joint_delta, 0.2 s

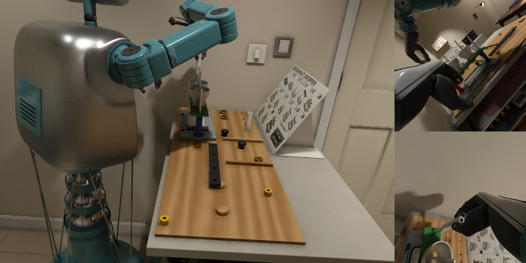R joints 120 17 -93 88 78 -74 59, 562 -12 283, 2 -2 -100, 97 25 1, 11, tips 15 33 124, 21 59 125, 4 60 125. L joints 19 22 -4 139 64 -84 -17, 388 103 142, 20 -37 -91, -44 79 -42, 54, tips 15 -12 125, 21 -81 126, 4 -82 125. Torso joints 299. Base. Camera -442 -932 532, 68 61 -41, 69 -72 7

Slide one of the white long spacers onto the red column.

R497501498504496502504489t501512496i500492497m500495498 L500500500500500500500501t500500500i500500500m500500500 B500500500
